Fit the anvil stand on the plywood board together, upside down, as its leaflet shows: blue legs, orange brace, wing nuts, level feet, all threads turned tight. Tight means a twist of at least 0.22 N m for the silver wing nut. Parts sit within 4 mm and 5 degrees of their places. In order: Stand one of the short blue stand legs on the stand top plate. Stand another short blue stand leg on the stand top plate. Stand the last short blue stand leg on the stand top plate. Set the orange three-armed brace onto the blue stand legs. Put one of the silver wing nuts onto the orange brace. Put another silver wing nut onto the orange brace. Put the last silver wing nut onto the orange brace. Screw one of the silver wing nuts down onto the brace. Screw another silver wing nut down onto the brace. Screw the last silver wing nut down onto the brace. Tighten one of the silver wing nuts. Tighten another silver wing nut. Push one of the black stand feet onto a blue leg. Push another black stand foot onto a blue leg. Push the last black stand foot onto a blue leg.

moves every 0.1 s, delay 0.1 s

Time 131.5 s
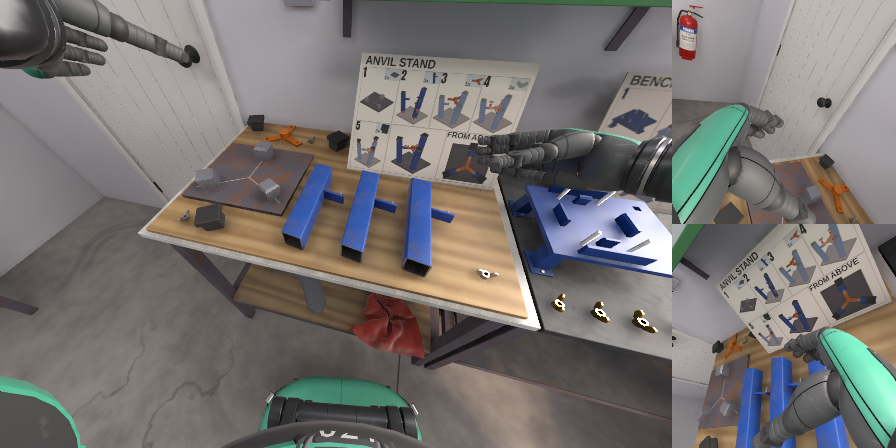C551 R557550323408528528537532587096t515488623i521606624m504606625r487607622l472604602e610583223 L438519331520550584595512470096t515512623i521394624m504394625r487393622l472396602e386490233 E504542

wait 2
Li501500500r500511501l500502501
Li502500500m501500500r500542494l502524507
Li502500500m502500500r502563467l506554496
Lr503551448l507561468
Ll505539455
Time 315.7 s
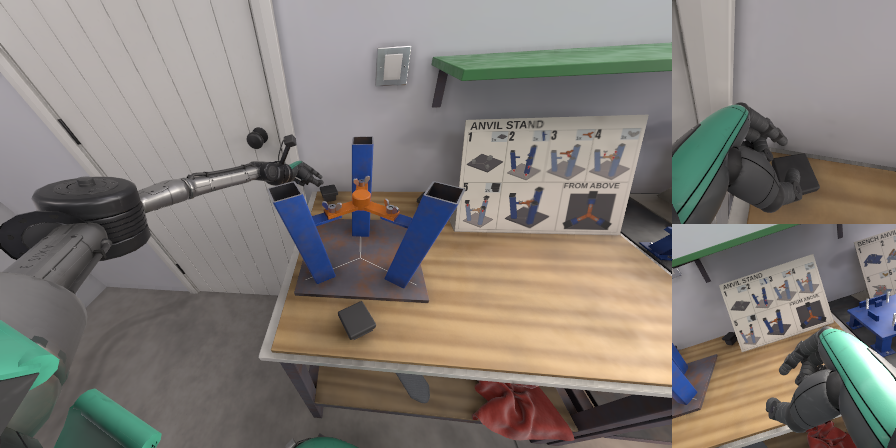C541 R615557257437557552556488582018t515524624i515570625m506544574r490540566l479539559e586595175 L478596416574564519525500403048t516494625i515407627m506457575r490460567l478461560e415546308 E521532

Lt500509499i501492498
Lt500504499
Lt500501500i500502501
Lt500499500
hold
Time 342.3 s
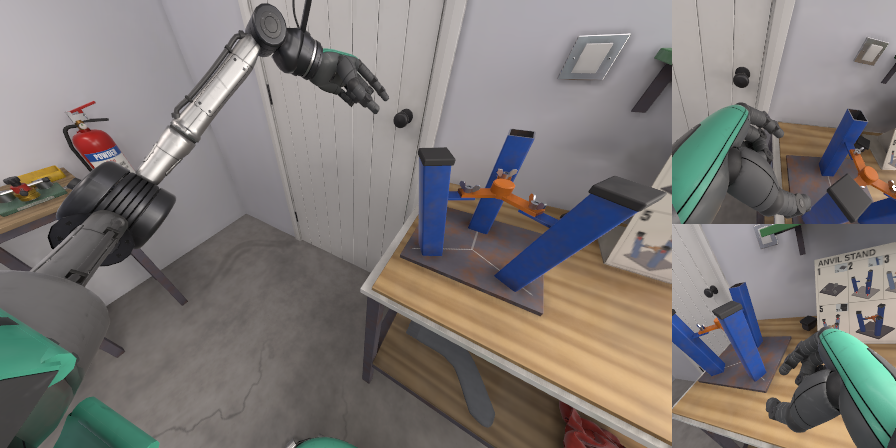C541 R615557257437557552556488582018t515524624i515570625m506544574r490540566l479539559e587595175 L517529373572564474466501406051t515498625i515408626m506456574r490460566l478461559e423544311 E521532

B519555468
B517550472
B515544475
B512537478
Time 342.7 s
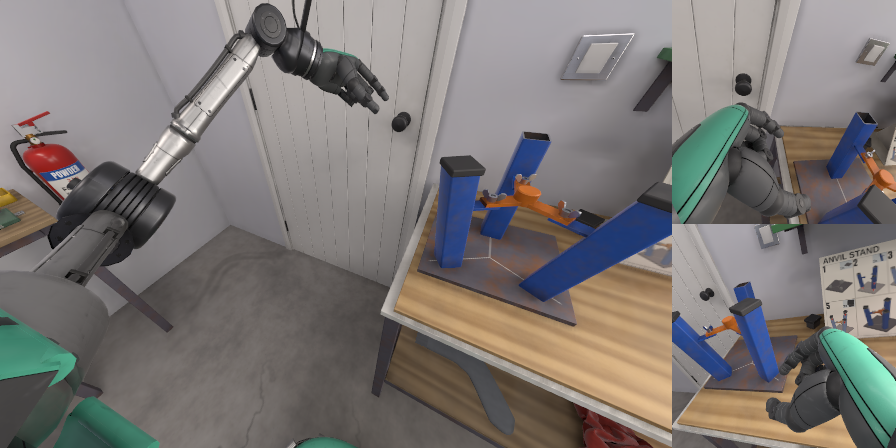C541 R615557257437558552556488582018t515524624i515570625m506544574r490540566l479539559e585595176 L517529373572564474465501406051t515498625i515408626m506456574r490460566l478461559e422544313 E521532

B510530483
B507522488
B504514492
B502506496
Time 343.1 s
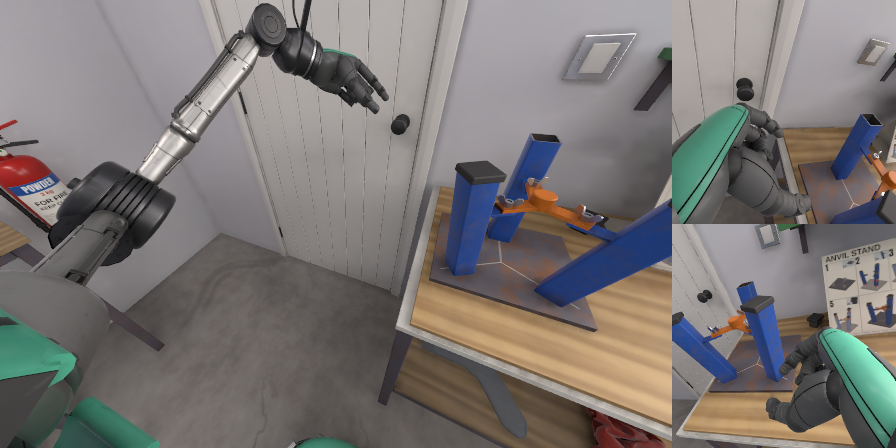C541 R615557257437558552556488582018t515524624i515570625m506544574r490540566l479539559e586595175 L517529373572564474465501406051t515498625i515408626m506456574r490460566l478461559e423544311 E521532

B502504494
B502508487
B503514478
B505520469
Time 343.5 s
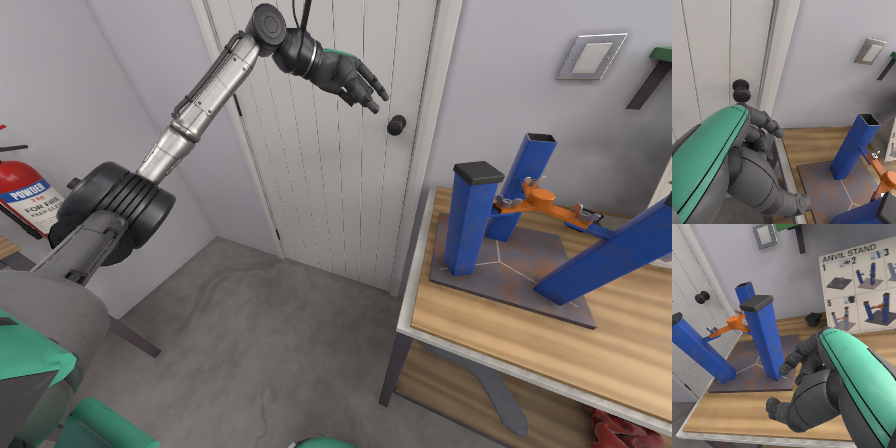C540 R615558257436557552556488582018t515524624i515570625m506544574r490540566l479539559e585595176 L517529373572564474465501406051t515498625i515408626m506456574r490460566l478461559e422544312 E521532

B507526460
B509531451
B510535443
B511539437
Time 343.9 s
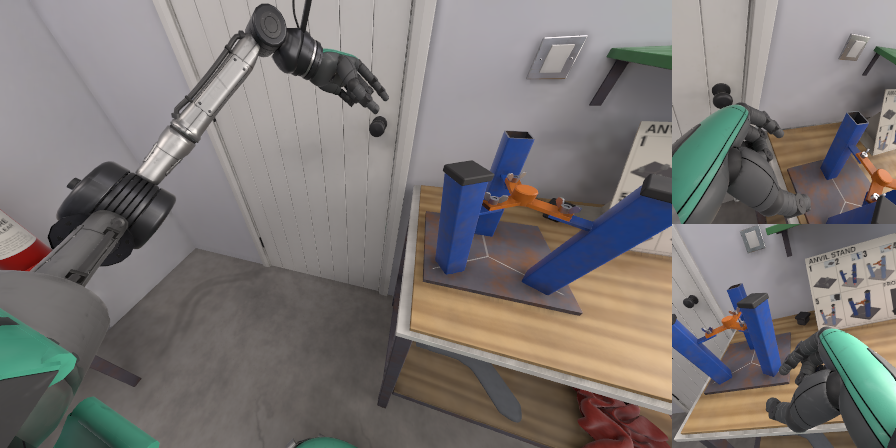C541 R615558257437557552556488582018t515524624i515570625m506544574r490540566l479539559e584595175 L517529373572564474466501406051t515498625i515408626m506456574r490460566l478461559e423544314 E521532

B513543431
B514546426
B515548423
B515550420
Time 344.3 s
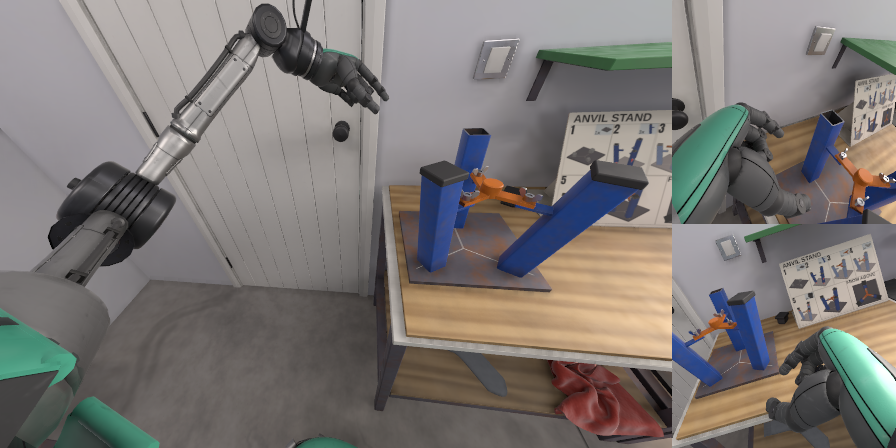C541 R615558257437557552556488582018t515524624i515570625m506544574r490540566l479539559e583595174 L517529373572564474465501406051t515498625i515408626m506456574r490460566l478461559e423544315 E521532

B516551418
B516551419
B516550420
B515548421
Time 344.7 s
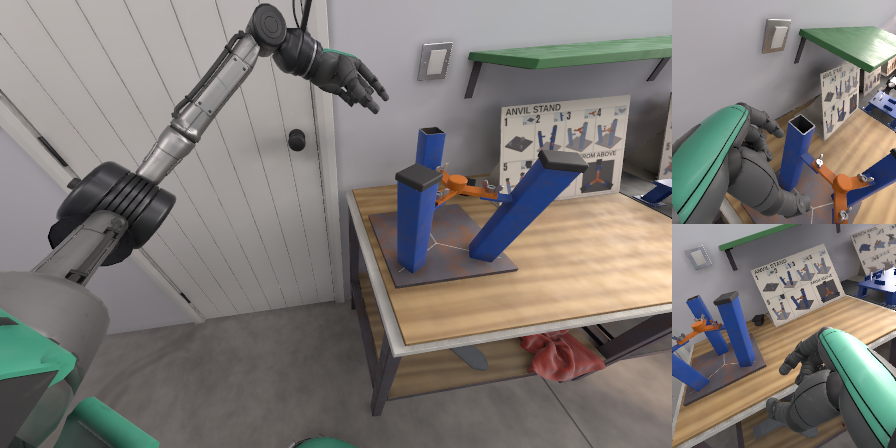C541 R615557257437557552556488582018t515524624i515570625m506544574r490540566l479539559e587595176 L517529373572564474465501406051t515498625i515408626m506456574r490460566l478461559e423544311 E521532

L501500500 B514547425
B513544430
B512541435
B511537441
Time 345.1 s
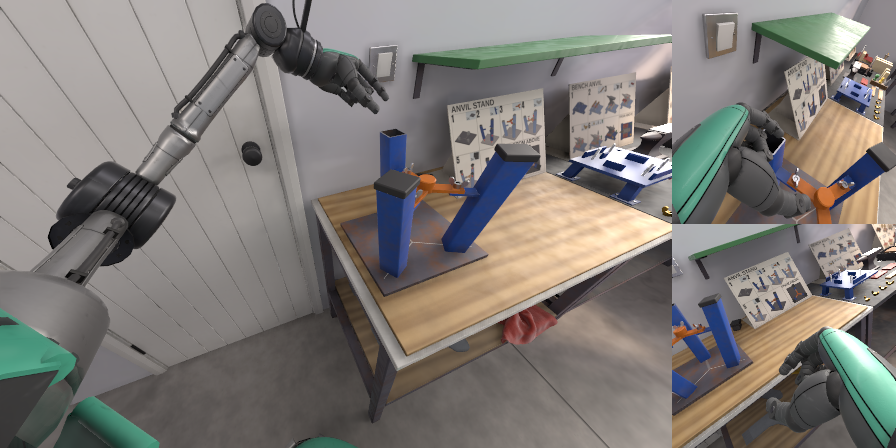C541 R615557257437557552556488582018t515524624i515570625m506544574r490540566l479539559e584595175 L517529373572564474465501406051t515498625i515408626m506456574r490460566l478461559e423544314 E521532

B509533448
B508528456
B506522464
B504516473
